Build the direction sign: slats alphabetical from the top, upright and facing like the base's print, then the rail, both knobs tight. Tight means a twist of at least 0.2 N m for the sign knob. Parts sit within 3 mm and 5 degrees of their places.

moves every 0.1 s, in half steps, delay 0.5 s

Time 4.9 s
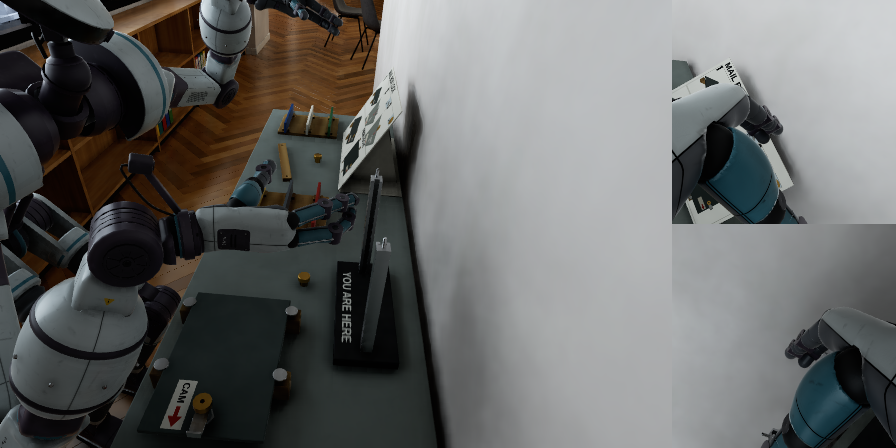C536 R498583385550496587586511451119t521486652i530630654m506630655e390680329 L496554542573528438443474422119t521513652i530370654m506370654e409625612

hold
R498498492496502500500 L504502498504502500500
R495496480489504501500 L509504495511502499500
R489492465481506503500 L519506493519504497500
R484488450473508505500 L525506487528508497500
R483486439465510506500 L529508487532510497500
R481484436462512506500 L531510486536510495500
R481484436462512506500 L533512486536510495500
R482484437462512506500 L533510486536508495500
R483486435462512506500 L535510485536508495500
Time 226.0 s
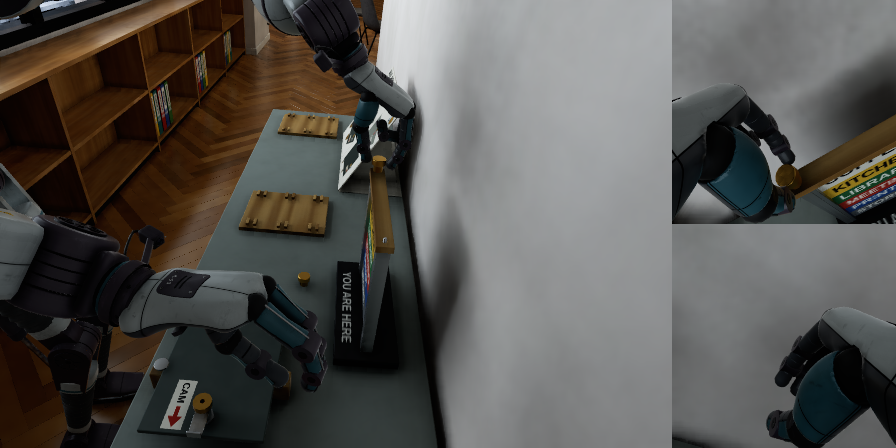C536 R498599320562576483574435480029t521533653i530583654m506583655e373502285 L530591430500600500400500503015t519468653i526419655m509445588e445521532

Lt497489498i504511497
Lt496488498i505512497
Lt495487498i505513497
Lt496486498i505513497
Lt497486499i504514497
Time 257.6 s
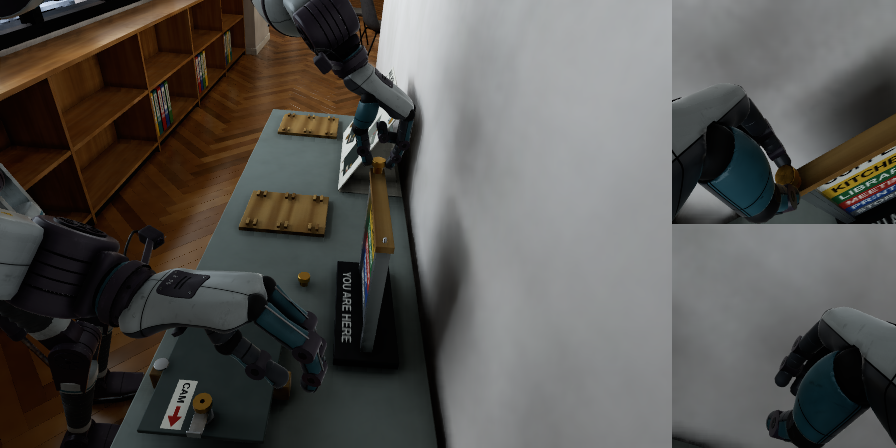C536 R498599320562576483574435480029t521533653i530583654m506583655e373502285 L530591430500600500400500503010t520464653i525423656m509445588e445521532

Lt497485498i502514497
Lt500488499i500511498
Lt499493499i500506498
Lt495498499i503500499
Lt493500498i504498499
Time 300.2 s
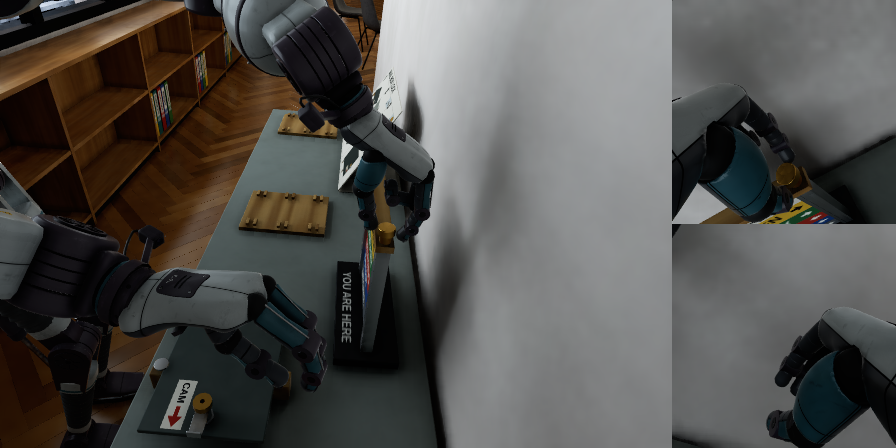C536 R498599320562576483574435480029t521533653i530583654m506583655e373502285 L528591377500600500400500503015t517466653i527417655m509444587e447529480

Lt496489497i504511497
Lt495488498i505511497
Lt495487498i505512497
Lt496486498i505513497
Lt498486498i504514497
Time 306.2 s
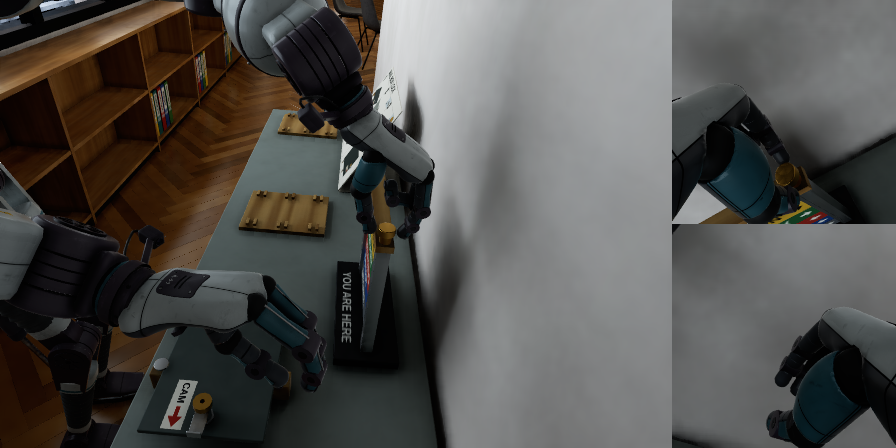C536 R498599320562576483574435480029t521533653i530583654m506583655e373502285 L528591376500600500400500503012t520464653i524419654m509444587e447529480

Lt496487498i506512497
Lt496486498i505513497
Lt497486498i504514497
Lt498486498i502514497
Li500513497
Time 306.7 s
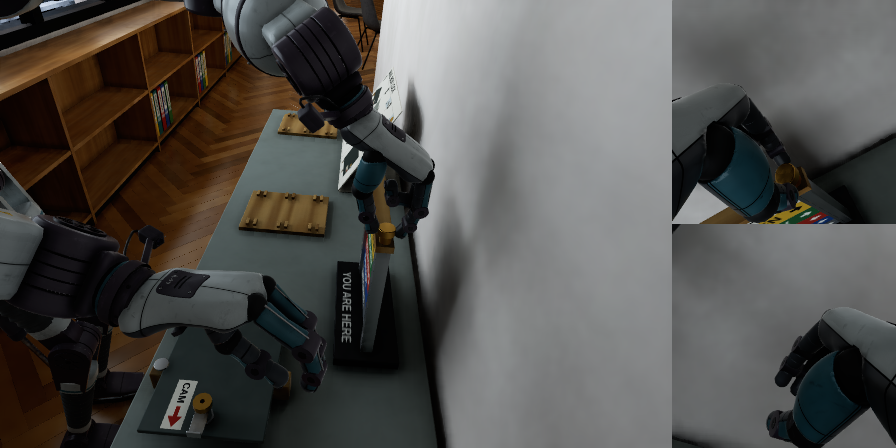C536 R498599319562576483574435480029t521533653i530583654m506583655e373502285 L528591376500600500400500503009t518462653i526421655m509444587e447529480

Lt496498500i503503499
Lt495502500i504499499
Lt497503500
Lt502506500i499495500
Lt509509500i492491500
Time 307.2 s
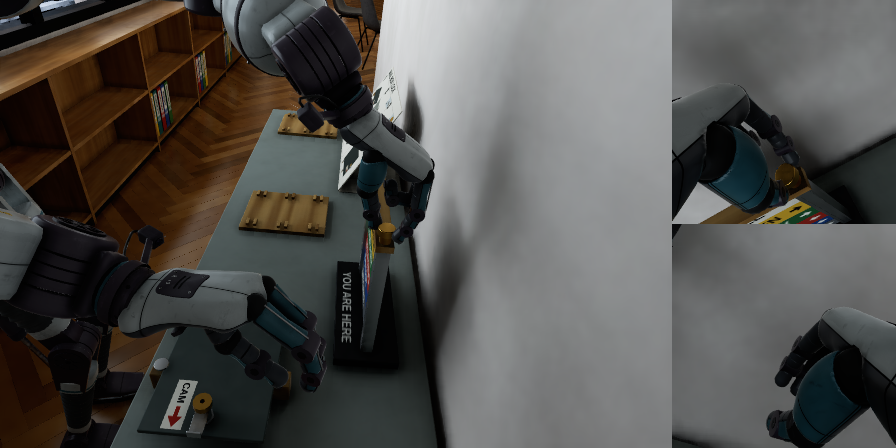C536 R498599319562576483574435480029t521533653i530583654m506583655e373502285 L528591376500600500400500503000t507455653i537427656m509444587e447529480

Lt515510500i486491500
Lt515507500i486494500
Lt509500500i491501500
Lt505493499i497508499
Lt502488498i500512498
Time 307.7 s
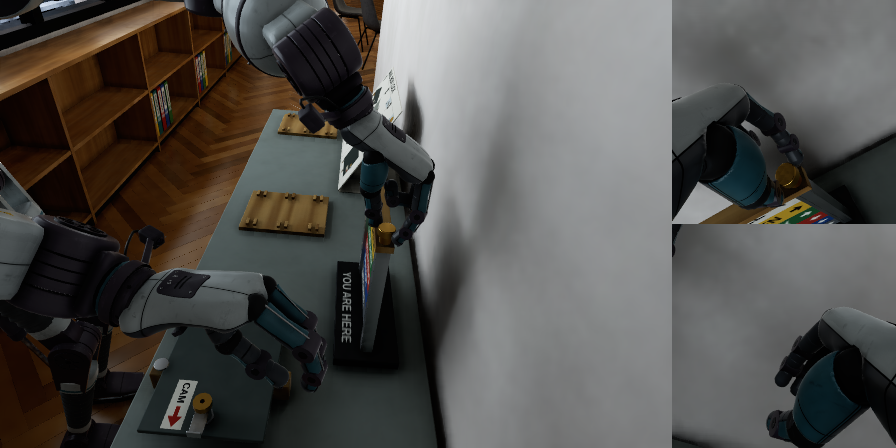C536 R498599320562576483574435480029t521533653i530583654m506583655e373502285 L528591377500600500400500503004t504459653i539424655m509444587e447529480

Lt499489498i501511498
Li502510498
Lt497490498i503511498
Lt497489498i505511498
Lt496488498i506512497
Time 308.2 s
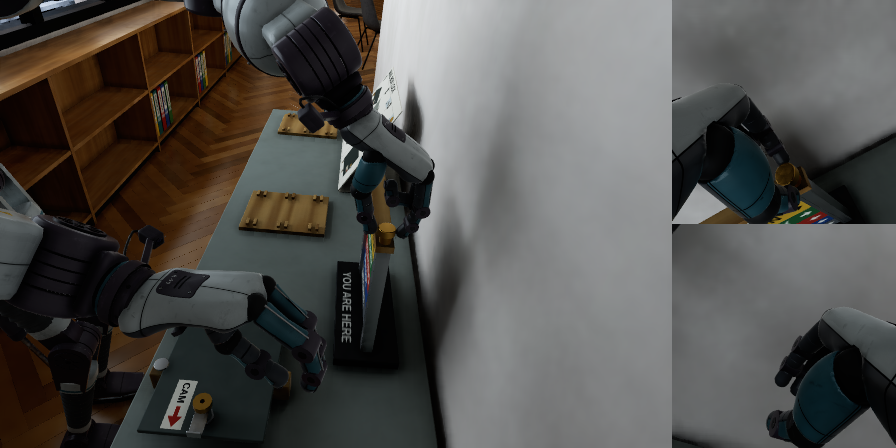C536 R498599320562576483574435480029t521533653i530583654m506583655e373502285 L528591376500600500400500503011t521463653i524420655m509444587e447529480

Lt496487498i506513497
Lt496486498i504513497
Lt498486498i503514497
Lt500486498i501513497
Lt496497500i503504500
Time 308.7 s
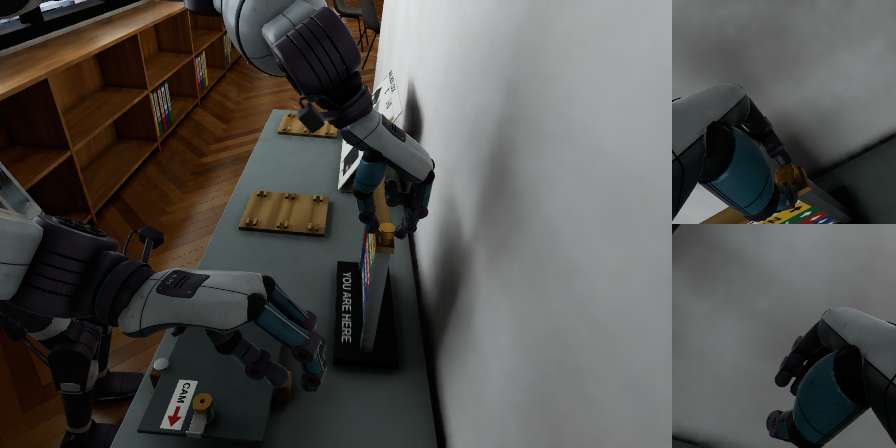C536 R498599320562576483574435480029t521533653i530583654m506583655e373502285 L528591376500600500400500503008t517462653i527422656m509444587e447529480

Lt495500500i503500500
Lt495502500i504499499
Lt499505500i501496499
Lt506508500i494493500
Lt513510500i487491500
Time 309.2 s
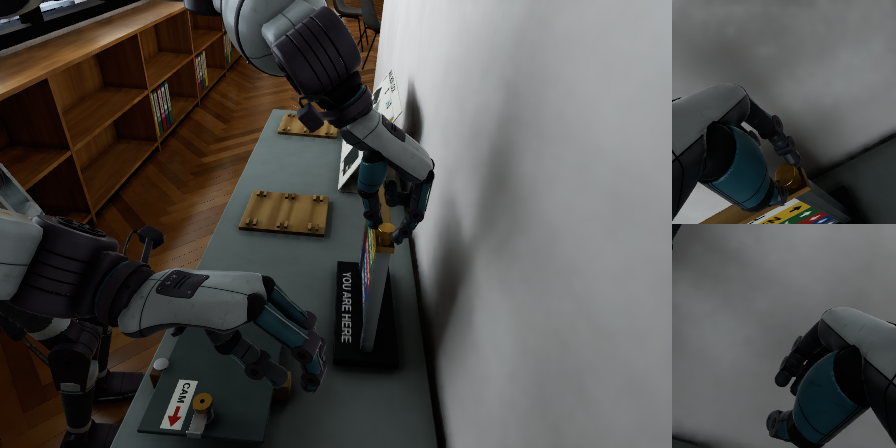C536 R498599319562576483574435480029t521533653i530583654m506583655e373502285 L528591376500600500400500503000t507455653i538427655m509444587e446529480

Lt516508500i485493500
Lt512503500i489498500
L500502500t507496499i495505499
Lt503489498i499511498
Lt502488498i501512498
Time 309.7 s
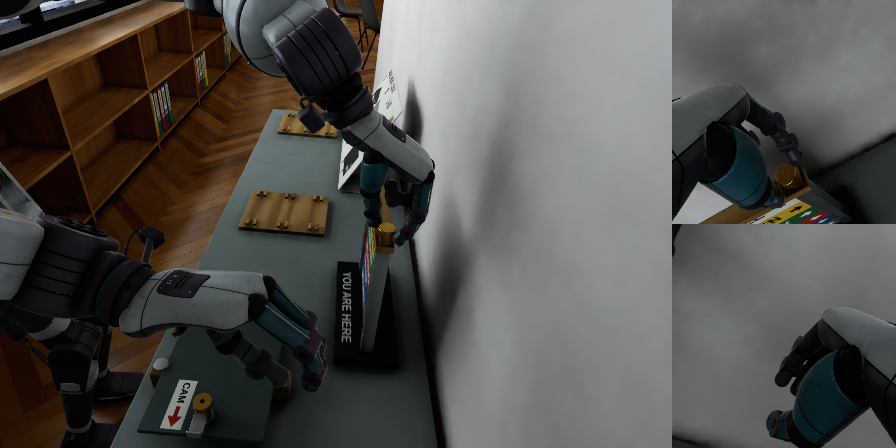C536 R498599320562576483574435480029t521533653i530583654m506583655e373502285 L528591377500600500400500503007t506461653i537422655m509444587e447529480

Lt499490498
Lt498490498i503510498
Lt496489497i504511497
Lt495488498i505512497
Lt495487498i506512497
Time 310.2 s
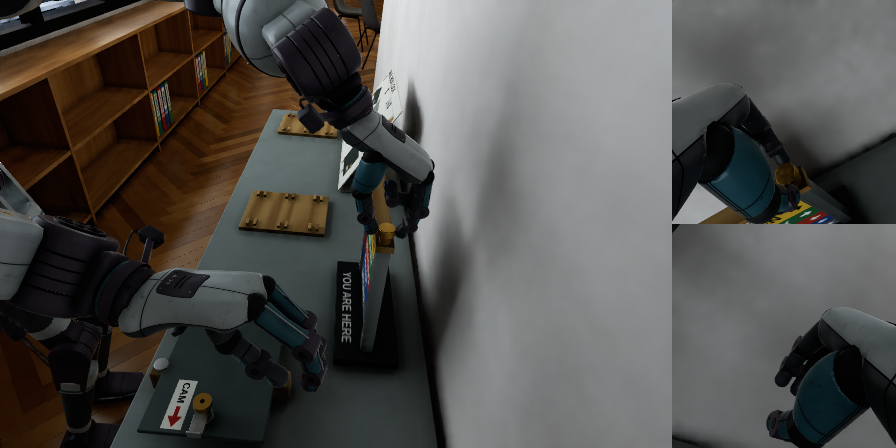C536 R498599320562576483574435480029t521533653i530583654m506583655e373502285 L528592376500600500400500503010t521462653i523421655m509444587e447529480

Lt496486498i506513497
Lt497486498i504514497
Lt499486498i502514497
Li500513497
Lt496499500i503502500
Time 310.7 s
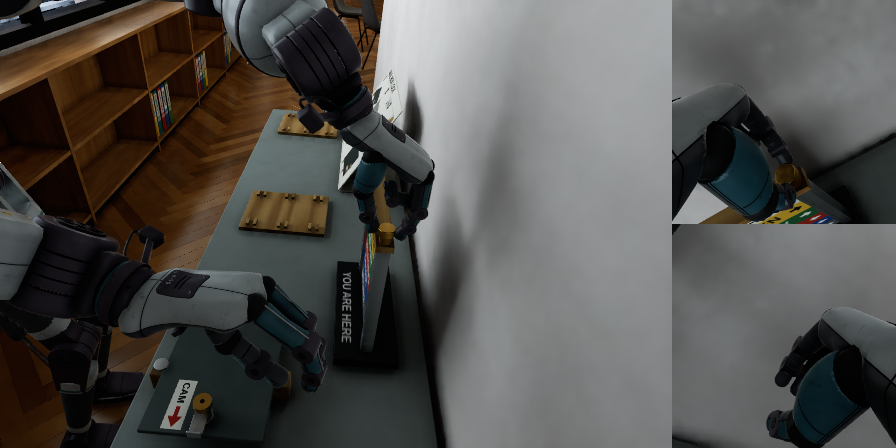C536 R498599319562576483574435480029t521533653i530583654m506583655e373502285 L528591376500600500400500503008t515461653i528422655m509444587e447529480

Lt495502500i504499499
Lt496504500i502497499
Lt503507500i497494500
Lt511510500i490491500
Lt516509500i485492500
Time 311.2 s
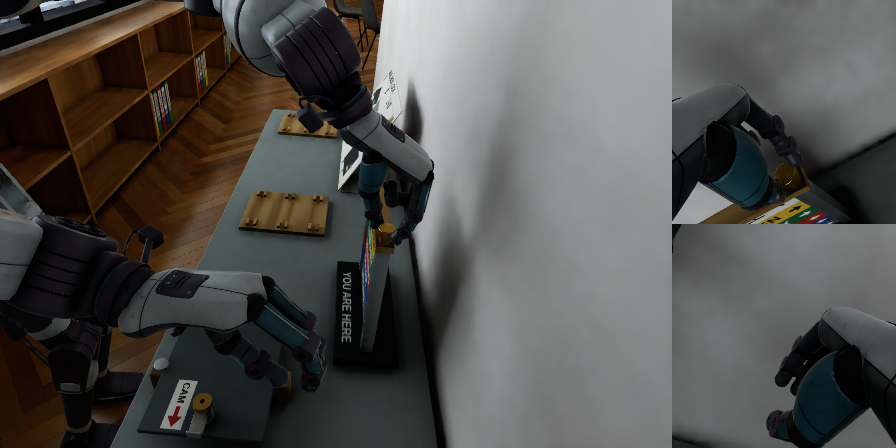C536 R498599319562576483574435480029t521533653i530583654m506583655e373502285 L528591376500600500400500503000t506454653i539428655m509444587e447529480

Lt514505500i487496500
Lt508499500i493502500
Lt504492499i498509499
Lt502488498i500512498
Lt499489498i501511498
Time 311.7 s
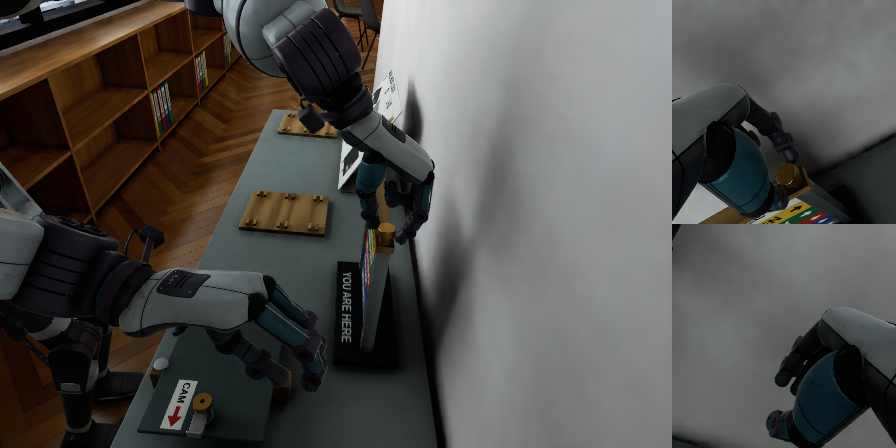C536 R498599320562576483574435480029t521533653i530583654m506583655e373502285 L528592377500600500400500503012t513464653i531419655m509444587e447529480

Lt498490498i502510498
Lt497489498i504511498
Lt496489497i505511497
Lt496488498i506512497
Lt496487498i505513497
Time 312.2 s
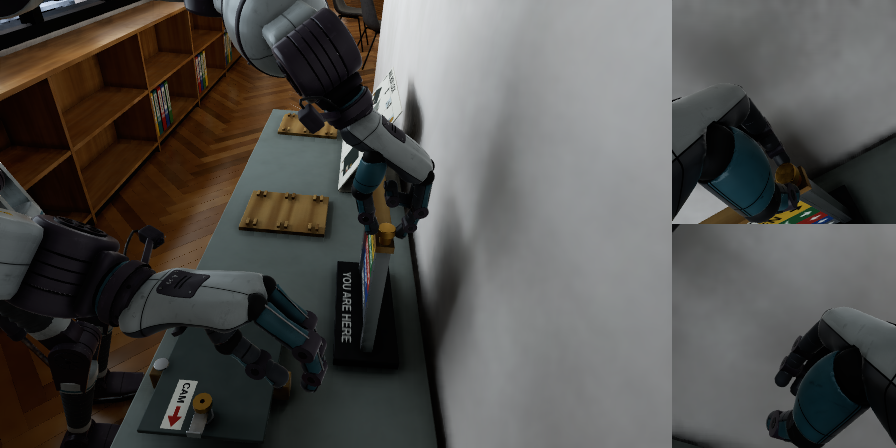C536 R498599320562576483574435480029t521533653i530583654m506583655e373502285 L528592376500600500400500503010t521462653i523421655m509444587e447529480

Lt497486498i504513497
Lt498486498i502514497
Lt500486499i501514497
Lt496497500i503504499
Lt495501500i504500499
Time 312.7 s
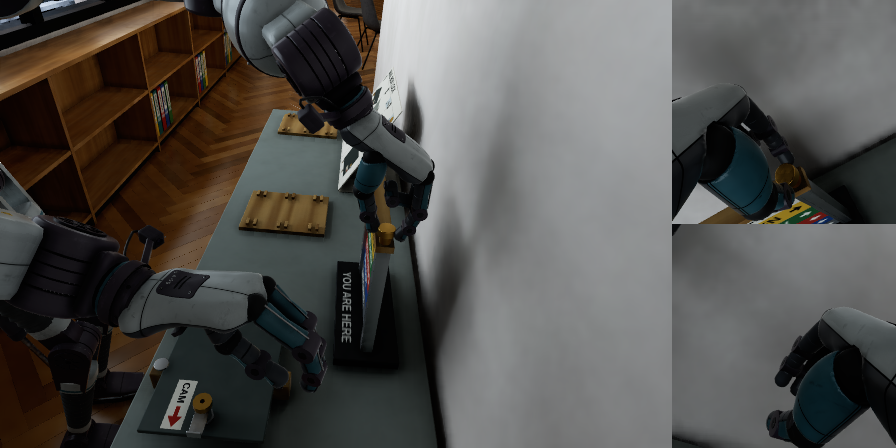C536 R498599319562576483574435480029t521533653i530583654m506583655e373502285 L528591376500600500400500503006t513460653i532423655m509444587e447529480

Lt496503500i504498500
Lt500505500i500496500
Lt507508500i492492500
Lt514510500i486491500
Lt515508500i485493500
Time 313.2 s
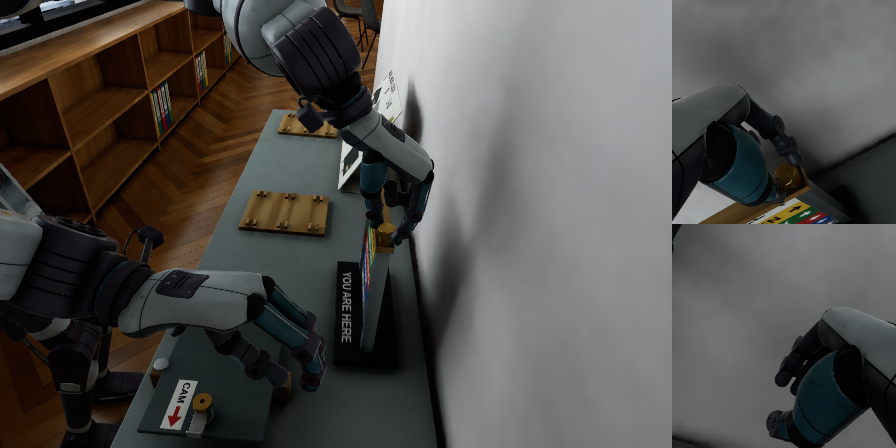C536 R498599319562576483574435480029t521533653i530583654m506583655e373502285 L528591376500600500400500503000t504455653i540427655m509444587e447529480

Lt511502499i491500499
Lt506494499i496507499
Lt503489498i500512498
Lt499489498i501512498
hold
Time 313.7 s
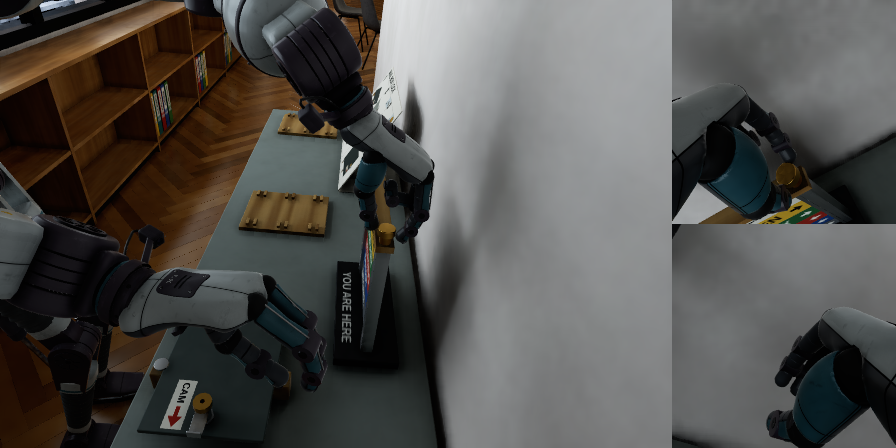C536 R498599320562576483574435480029t521533653i530583654m506583655e373502285 L528592377500600500400500503013t513464653i530418655m509444587e447529480

Lt498490498i503510498
Lt496489498i504511498
Lt496488498i506512497
Lt496487498i506513497
Lt496486498i505514497
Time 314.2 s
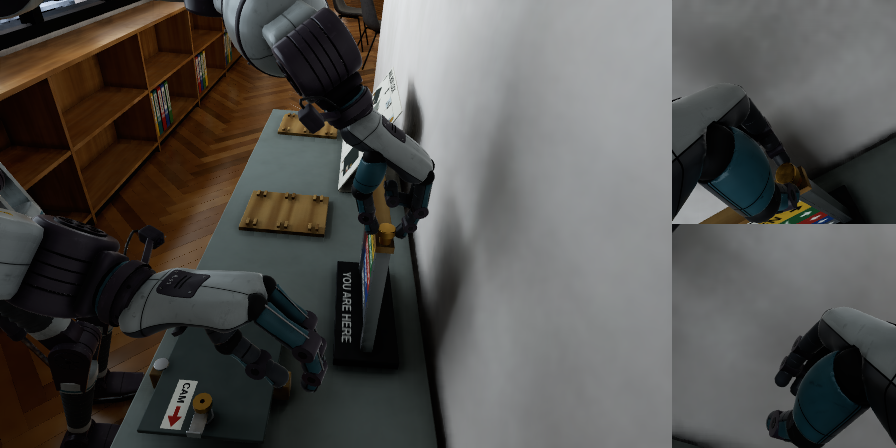C536 R498599320562576483574435480029t521533653i530583654m506583655e373502285 L528591376500600500400500503009t520462653i524421655m509444587e447529480

Lt497486498i503514497
Lt499486499i501514497
Lt496497500i503504499
Lt495500499i503501499
Lt495502499i504499499
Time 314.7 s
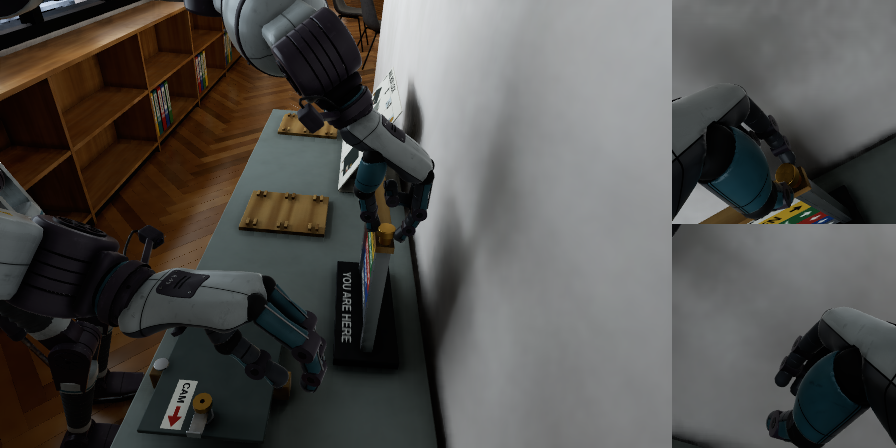C536 R498599319562576483574435480029t521533653i530583654m506583655e373502285 L528591376500600500400500503004t512458653i534424656m509444587e447529480

Lt498504500i502497500
Lt504507500i495494500
Lt512510500i488491500
Lt516509500i485492500
Lt513504500i488497500
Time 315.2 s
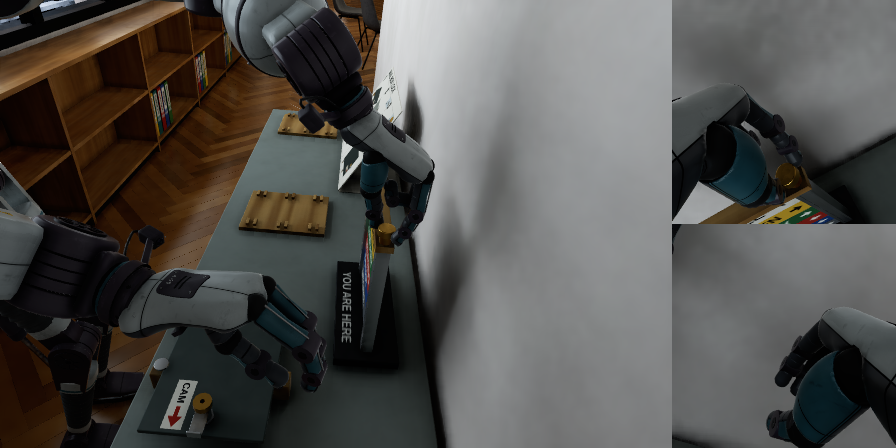C536 R498599320562576483574435480029t521533653i530583654m506583655e373502285 L528592377500600500400500503000t504455653i540427655m509444587e447529480

Lt507497499i494504499
Lt503490498i498510498
Lt502488498i501512498
Lt499490498i502511498
Lt498490498
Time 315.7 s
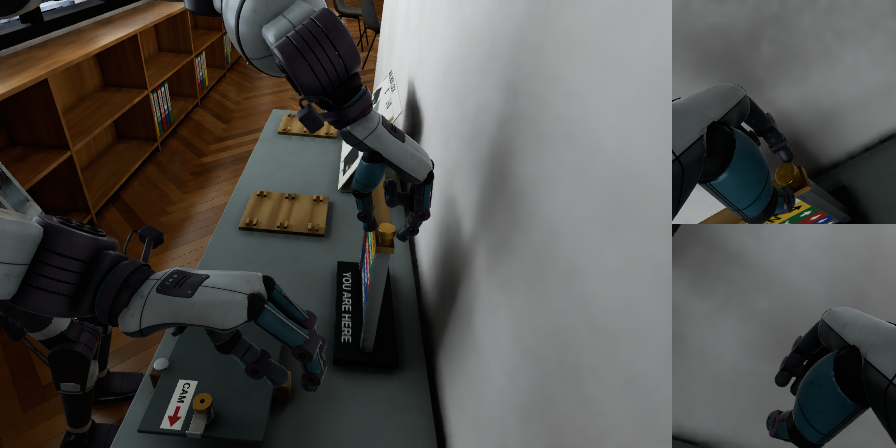C536 R498599320562576483574435480029t521533653i530583654m506583655e373502285 L528592377500600500400500503016t519466653i526417655m509444587e447529480

Lt497490498i504511498
Lt496489498i505511497
Lt495487498i506512497
Lt495486498i506513497
Lt495486498i504514497
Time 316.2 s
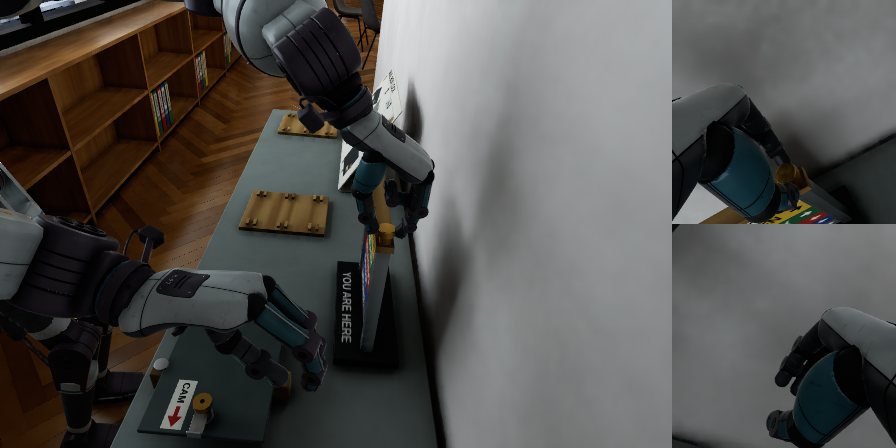C536 R498599320562576483574435480029t521533653i530583654m506583655e373502285 L528591377500600500400500503009t520462653i524421655m509444587e447529480

Lt497486498i503514497
Lt499486498i500514497
Lt502492500i500510498
Lt498497500i501504499
Lt494501499i503500499
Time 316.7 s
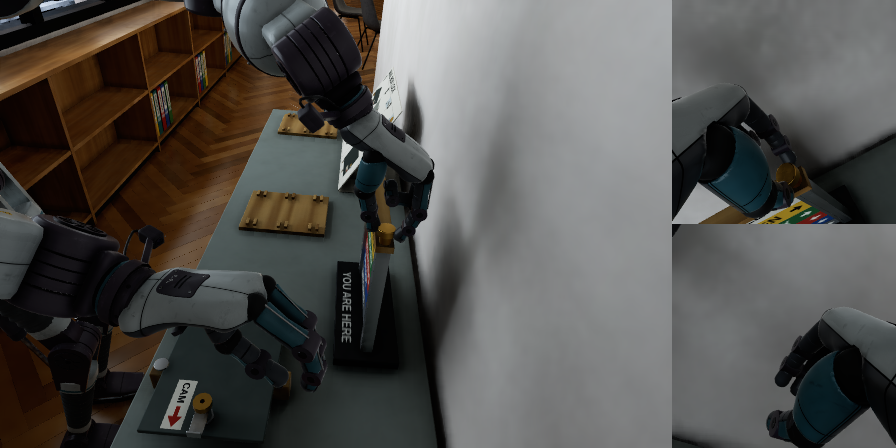C536 R498599320562576483574435480029t521533653i530583654m506583655e373502285 L528591376500600500400500503004t512458653i534424655m509444587e447529480

Lt495503499i502498499
Lt501507500i497494500
Lt510510500i490491500
Lt516509500i485491500
L500500500t499500500i501500500
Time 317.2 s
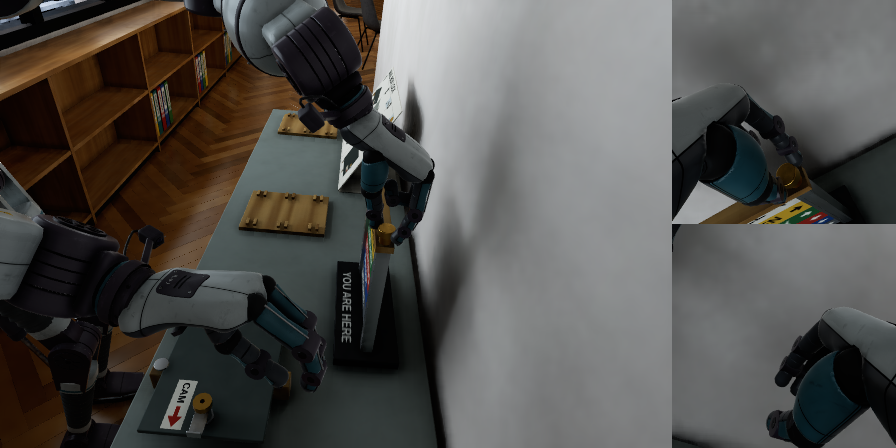C536 R498599320562576483574435480029t521533653i530583654m506583655e373502285 L528591376500600500400500503000t505455653i540427655m509444587e447529480

Lt500500501i499500500m500501502
Lt507503500i495499500m499501505
Lm499501505
Li495498500
Li496499500
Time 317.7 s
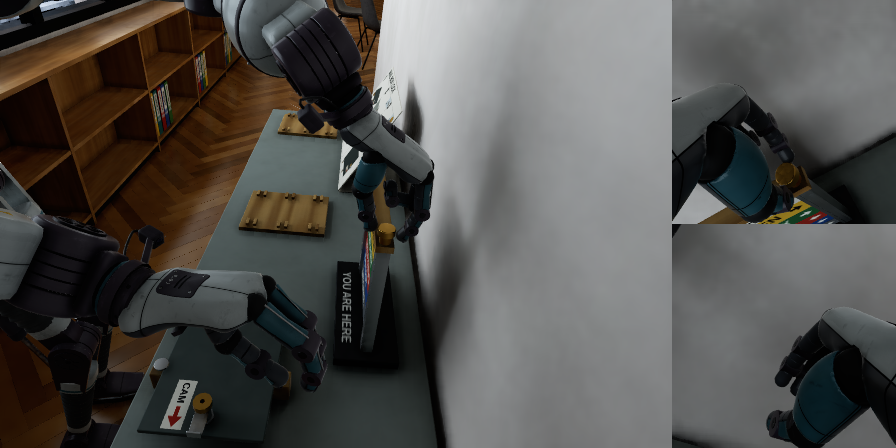C536 R498599320562576483574435480029t521533653i530583654m506583655e373502285 L528592376500600500400500503014t515465653i529417655m509444587e447529480

L500490500
L500472500i499500500
L500460500
L500460500
L500472500
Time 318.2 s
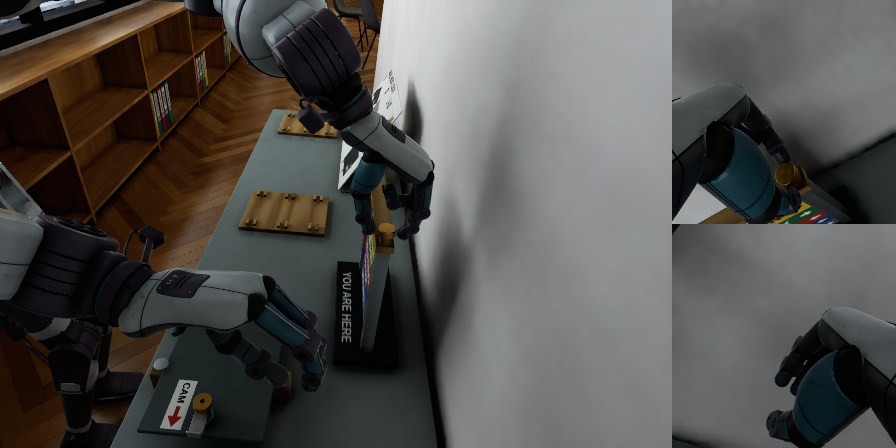C536 R498599320562576483574435480029t521533653i530583654m506583655e373502285 L528592376500600500400500503016t521467653i525416655m508445592e447529480

L500486500
hold
hold
hold
Lt500502500i500497500m500500501
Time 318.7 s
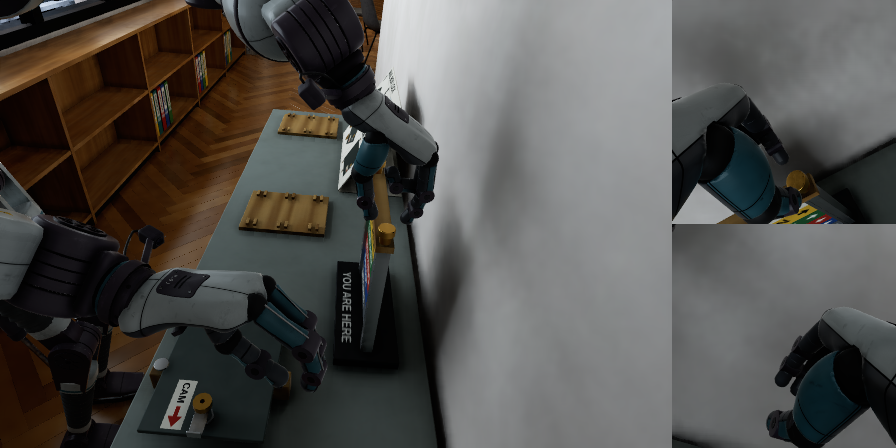C536 R498599320563576483574435480029t521533653i530583654m506583655e373502285 L528583377500600500400500503016t521467653i523416655m508445593e447526481

Lt500512502i501490501m500499514
Lt500528502i503473502m499480544
Lt501535500i507464500m499445557
Lt501533497i507468497m501430542
Li507483497m502447516
Lt500510498i504492498m502477502
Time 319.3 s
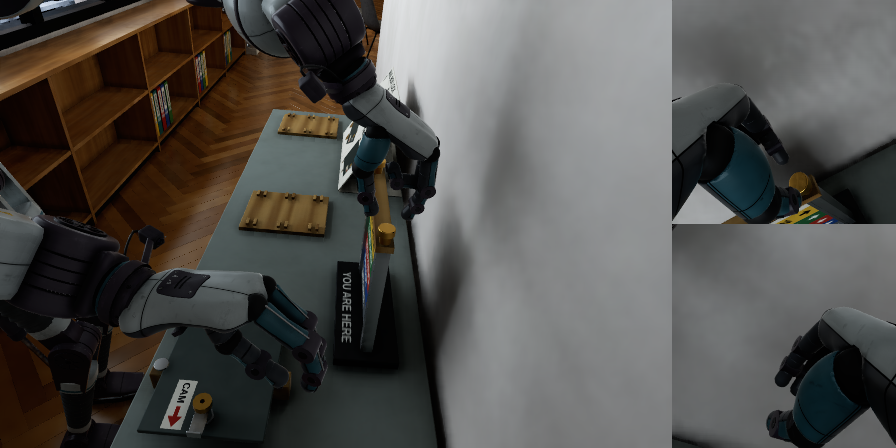C536 R498599320562576483574435480029t521533653i530583654m506583655e373502285 L528583377500600500400500503018t521469653i523414655m508445594e447526481

Lm501491499
hold
hold
Lm500499500
hold
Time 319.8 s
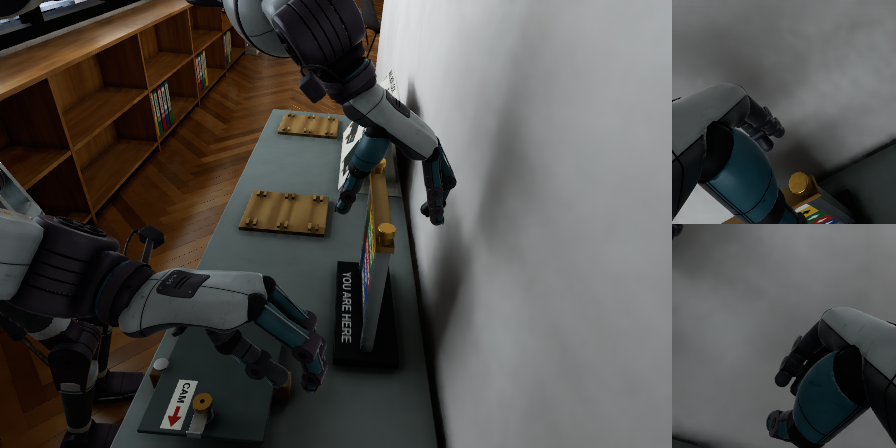C536 R498599320562576483574435480029t521533653i530583654m506583655e373502285 L528583377500600500400500503118t522512653i532372654m508375655e447526481

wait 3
L500502500500496500500t500492501i500504500m500504500
L499504498500490500500t500488501i500507500m500507500
L499504498500486500500t500487501i500509500m500510500
L499504498500484500500t500489500i501507499m500511500
L500504500500484500500t500489500i501507499m500511500
L499504498502486499500t500489500i500509500m500511500e495494480
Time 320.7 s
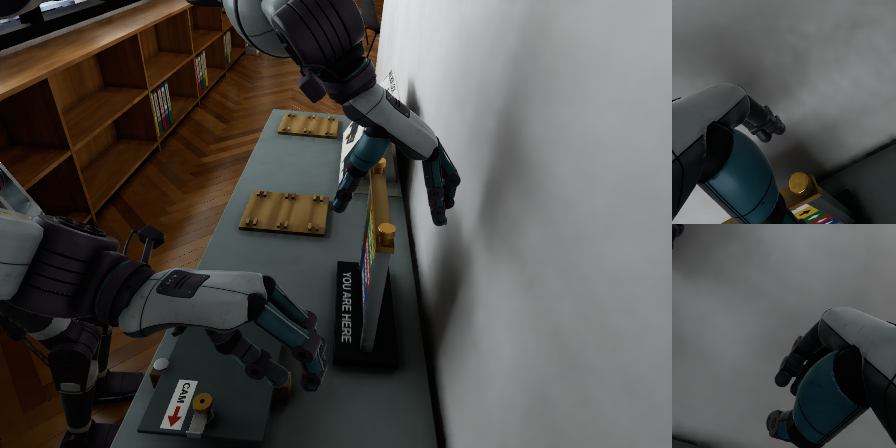C536 R498599320562576483574435480029t521533653i530583654m506583655e373502285 L528583377500600500400500503119t522513652i533372654m509370654e447526480

L499504498502486499500t500489500i500510500m500510500
L499504498502484499500t500489500i500510500m500511500
L500506500500484500500t500489500i500510500m500511500
L499504498500486500500t500491500i500511500m500511500
L499504498500486500500t500492500i500511500m500511500
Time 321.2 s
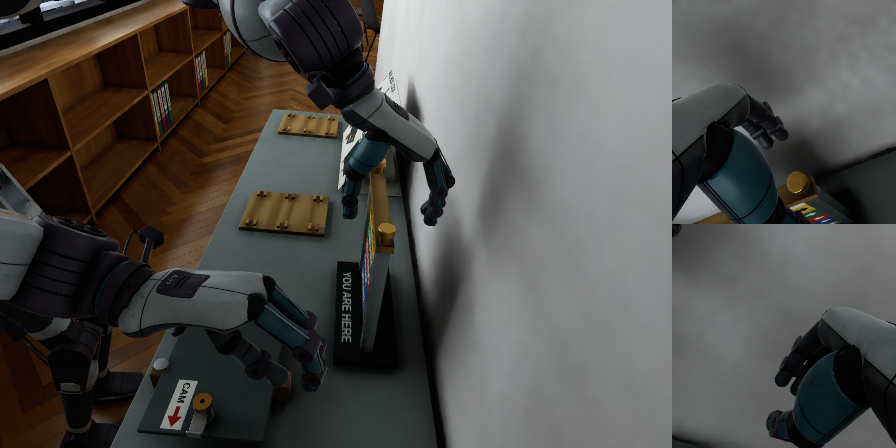C536 R498599319562576483574435480029t521533653i530583654m506583655e373502285 L528584376499600499400499490087t522494653i534386655m509386654e446526476

L499508498502486499500t500492500i500511500m500511500
L499512498502486499500t500502500i500501500m500501500
L499516498500486500500t500498500i500502500m500501500
L499524498t499500500i500503500m500502500
L501528502t500496500i500506500m500505500
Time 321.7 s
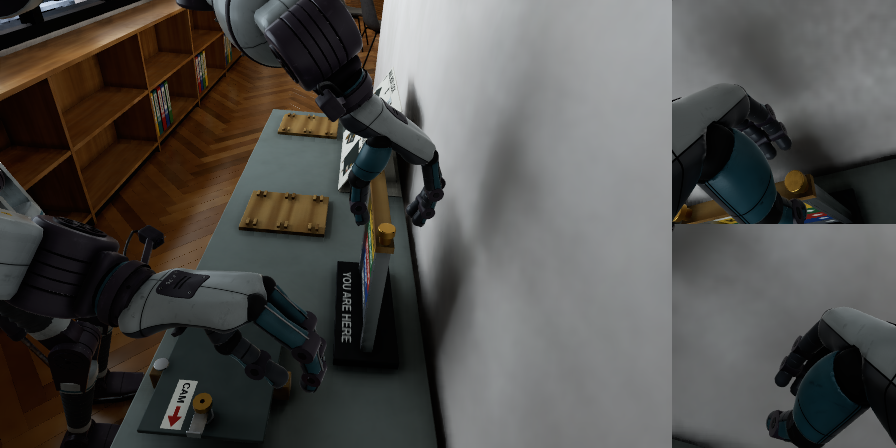C536 R498599319562576483574435480029t521533653i530583654m506583655e373502285 L528585376500600499403499477054t522478653i534403655m509403654e444526471

L501520502t500499500i500501500m501500500
Lt500495499i500502499m500501499
Lt500499500i500501500m500501500
Li500501500m499500500
Lt500497500i500502500m500502500
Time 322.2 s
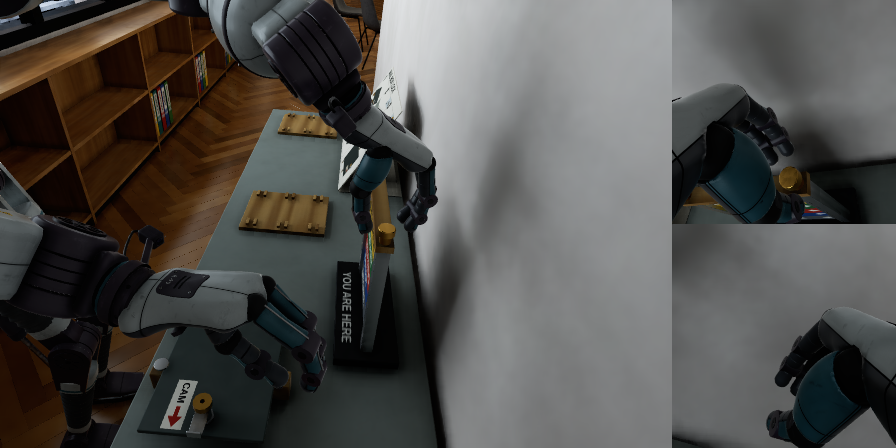C536 R498599319562576483574435480029t521533653i530583654m506583655e373502285 L527589376500600499405499467044t522474653i534410655m509409654e443528468

Lt501492499i500504499m500504499
L500500500t500501500i499500500m500499500
Lt500502501i500498501m500500501
Lt499501501i500500501m500500501
Lt500496500i500505500m500504500
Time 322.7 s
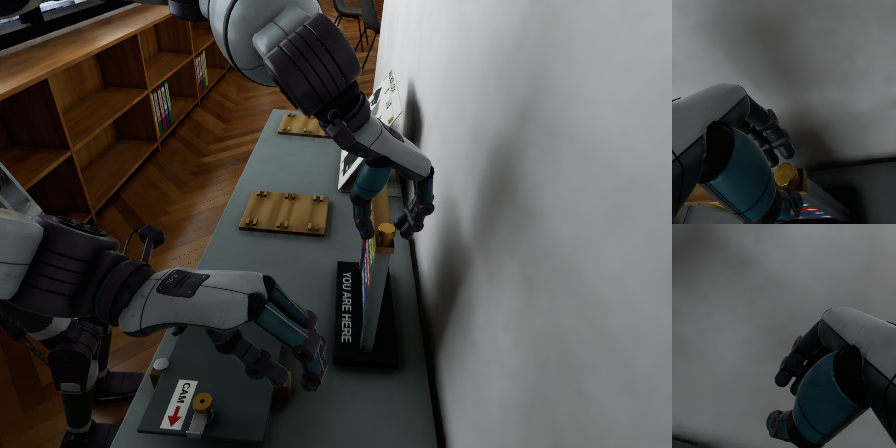C536 R498599320562576483574435480029t521533653i530583654m506583655e373502285 L528591376500600500405500467038t521471653i534414655m509412654e443530468

Lt500494500i500506500m500505500
Lt500494500i500506500m500505500
Li500506500m500505500
Lt500495500i500506500m500505500
Lt500495500i500501500m500505500
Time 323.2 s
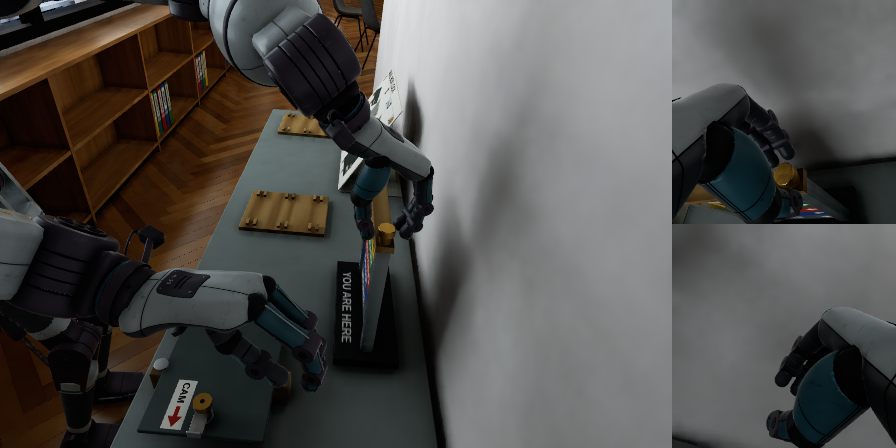C536 R498599320562576483574435480029t521533653i530583654m506583655e373502285 L528591376500600500405500468034t521469654i533415655m509414655e443530468

Lt500500499i500500499m500505500
Lt500493498i499506498m500503499
Lt501481494i498513496m500508496
Lt502473491i498516495m499511494
Lt502476492i498514496m499510495
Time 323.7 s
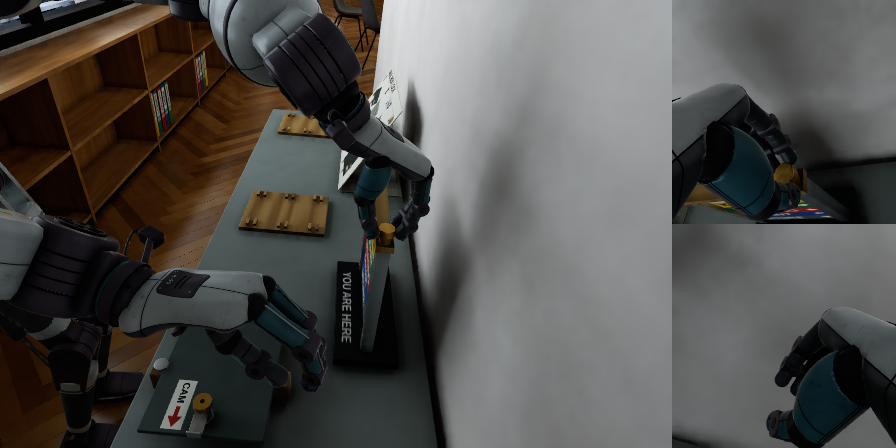C536 R498599320562576483574435480029t521533653i530583654m506583655e373502285 L528591376500600500405500467020t522462654i534423656m509422655e443530468

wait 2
L500500500500510500500t503477492
L500500500500518500500e507492523
L498500501500524500500t503475491i497514495
L500500500500524500500t503472489i497516494m500511495
L500500500500524500500t502469488i497518493m500513494
L500500500498526501500t502468487i497519493m500513494
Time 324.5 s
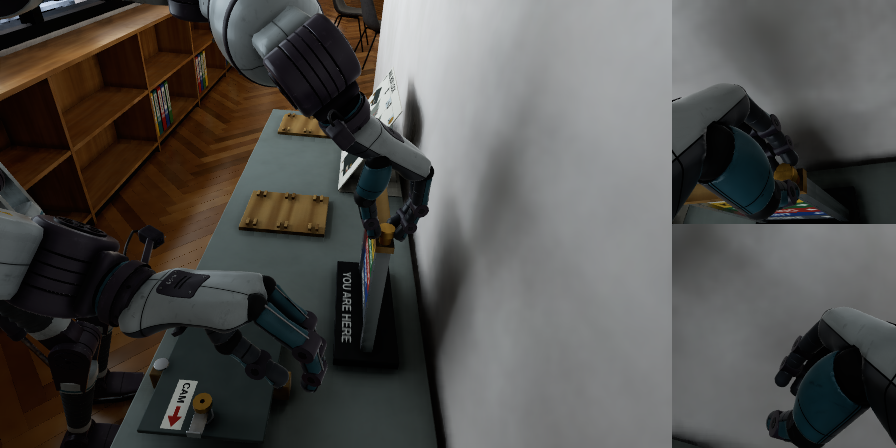C536 R498599320562576483574435480029t521533653i530583654m506583655e373502285 L528591376500600500405500468015t521460653i534424655m508424654e444530469

L500500500499526503500t501468487
L500500500501526502500
L499500498500524500500
L499500498498524501500
L500500500498526501500e505498524
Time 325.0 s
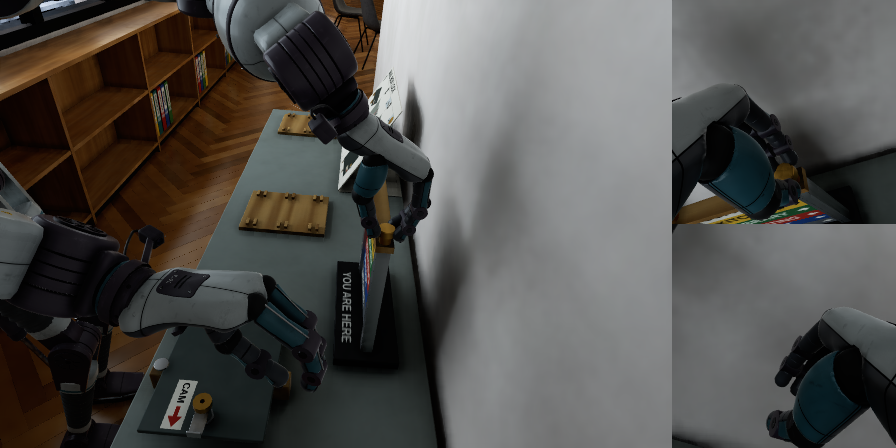C536 R498599320562576483574435480029t521533653i530583654m506583655e373502285 L527591376501600500401501488015t524459653i534424655m508425654e446529476

L499500498500526500500
L499500498500526500500
L499500498498524501500t498469487
L499500498498518501500
L499500498500514500500
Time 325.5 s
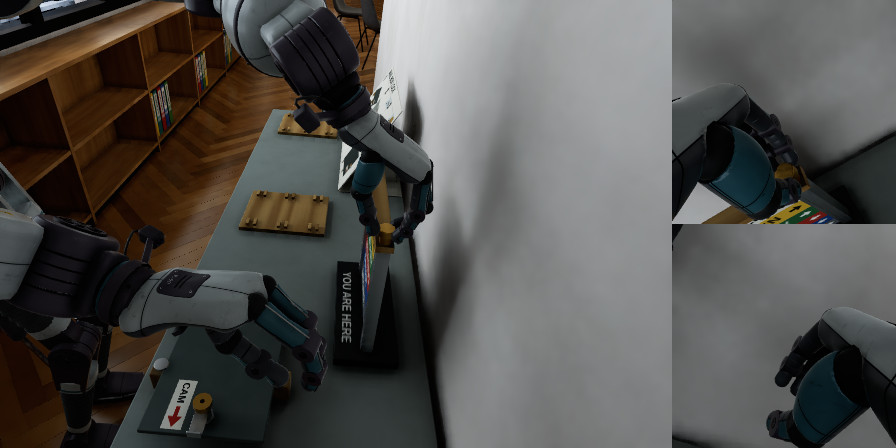C536 R498599320562576483574435480029t521533653i530583654m506583655e373502285 L528591376500600500400500509014t524459653i534424655m509425653e447530482

L499500498500510500500
L498500496500510500500
L499500498501510502500
L499500498501510502500t496469488m500511495
L499500498500510500500
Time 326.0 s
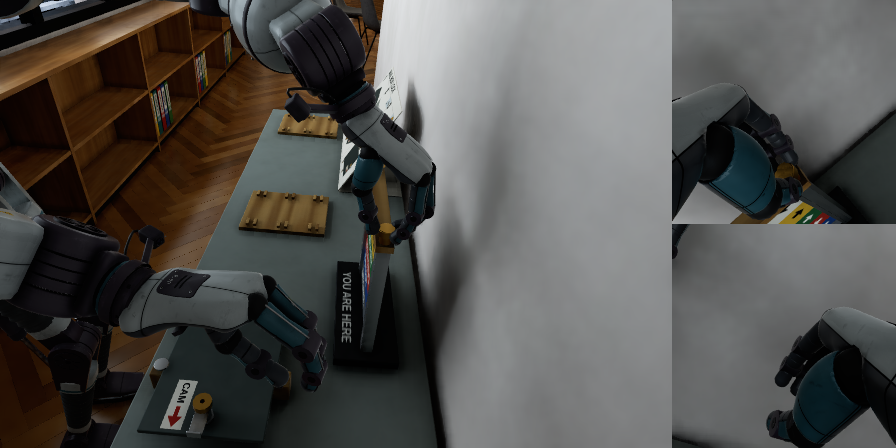C536 R498599320562576483574435480029t521533653i530583654m506583655e373502285 L528591376500600500404500528014t525459653i534424655m508426653e448531487

L498500496500510500500
L499500498498510501500t494469487
L498500496498510501500
L498500496500510500500
L498500496500510500500
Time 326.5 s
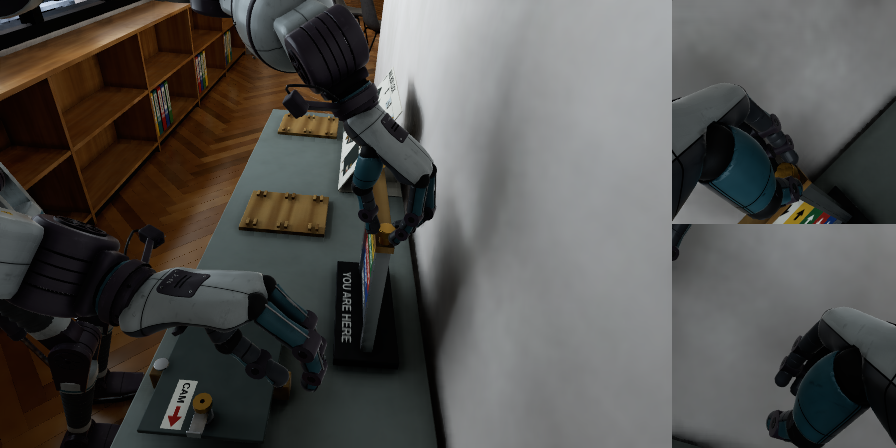C536 R498599320562576483574435480029t521533653i530583654m506583655e373502285 L528591376500600500406500535014t526459653i535424655m508426653e448531488

L498500496500510500500
L498500496500510500500
L500500496500510500500t493470487
L498500496500510500500
L498500496500510500500
